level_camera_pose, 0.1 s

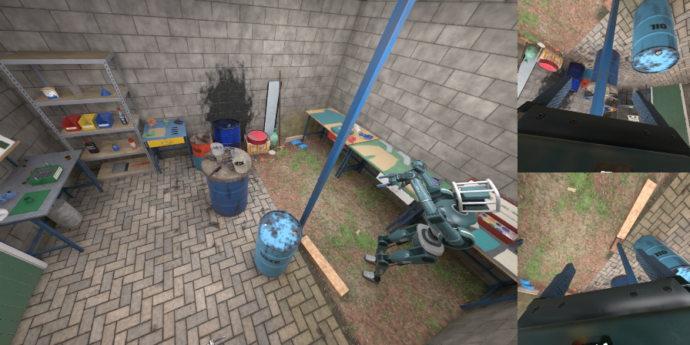R 1370 1081 1077, -16 98 7, -42 0 -91, 110. L 1081 977 988, -56 74 37, -55 0 -83, 110. Base. Camera 1540, 5 69 72, 100 -7 0
R842770519484598507458500409110 L770744497444574537445500417110 B500500500

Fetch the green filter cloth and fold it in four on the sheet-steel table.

B495505528
